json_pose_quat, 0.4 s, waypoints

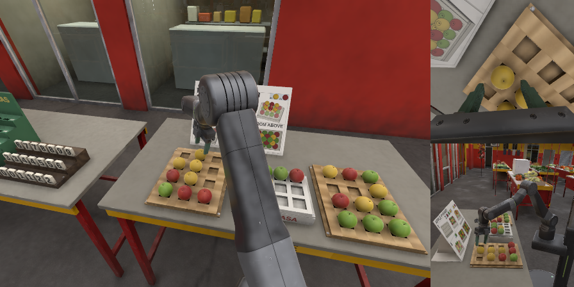R 481 518 72, 1 19 -98, -38 -91 -17, 67. Base. Camera -96 52 626, 67 45 -59, 56 -83 0
{"arm": {"position": [0.481, 0.518, 0.072], "rotation": [0.092, -0.977, 0.194, 0.015], "gripper": 0.067}, "base": [0.000, 0.000, 0.000]}

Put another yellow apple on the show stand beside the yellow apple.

{"arm": {"position": [0.481, 0.527, 0.022], "rotation": [0.096, -0.977, 0.190, 0.018]}}
